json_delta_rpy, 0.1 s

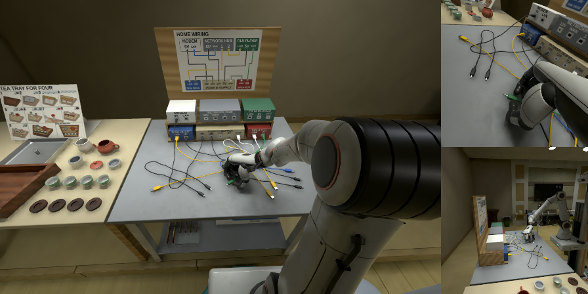R 506 87 -2, -17 25 -95, 83 56 0, 6, tips 24 46 154, 25 87 157, 9 61 105, -14 57 94, -31 55 85. Base. Head -2 42. Camera 25 153 651, 74 -3 -67, -3 -100 0

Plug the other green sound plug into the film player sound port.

{"arm": {"grip": 0.00}}
